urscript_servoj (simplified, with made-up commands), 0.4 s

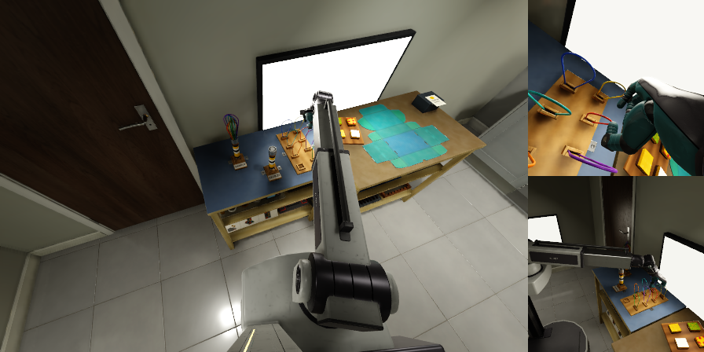R joints 12 84 239 8 -56 -23, 830 -132 137, -14 -8 -99, 98 13 -15, 13, tips 18 25 104, 18 70 105, 6 37 86, -9 31 78, -18 32 70. Torso joints 705. Base. Camera 25 165 892, 55 -4 -84, -8 -100 0
servoj([0.2041, 1.4690, 0.239, 0.1335, -0.9831, -0.4059])
rq_move(220)
set_thumb([0.018, 0.025, 0.104])
set_index([0.018, 0.070, 0.105])
set_middle([0.006, 0.037, 0.086])
set_ring([-0.009, 0.031, 0.078])
set_little([-0.018, 0.032, 0.070])
set_torso([0.705])
set_base([0.000, 0.000, 0.0000])

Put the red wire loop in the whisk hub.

servoj([0.2020, 1.4655, 0.236, 0.1291, -0.9722, -0.3993])
rq_move(222)
set_thumb([0.018, 0.027, 0.104])
set_index([0.018, 0.068, 0.105])
set_middle([0.006, 0.036, 0.087])
set_ring([-0.009, 0.031, 0.077])
set_little([-0.018, 0.032, 0.071])
set_base([0.000, 0.000, -0.0001])
